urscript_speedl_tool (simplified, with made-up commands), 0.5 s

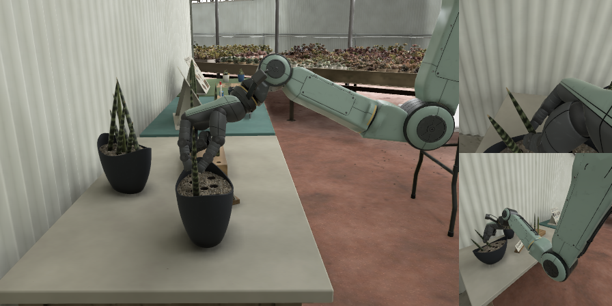R -78 256 773, -21 84 -49, -97 -11 23, 1, tips 21 40 148, 23 66 150, 8 54 76, -14 51 68. Base. Camera 437, -1 29 96, 100 2 0

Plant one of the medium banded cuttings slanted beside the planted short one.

speedl(in_tool([0.002, 0.000, -0.001, 0.00, 0.00, 0.00]), a=5)
rq_move(223)
set_thumb([-0.002, -0.020, 0.000])
set_index([-0.004, 0.028, -0.001])
set_middle([0.000, 0.000, 0.008])
set_ring([0.000, -0.003, 0.010])
set_base([0.000, 0.000, 0.000])
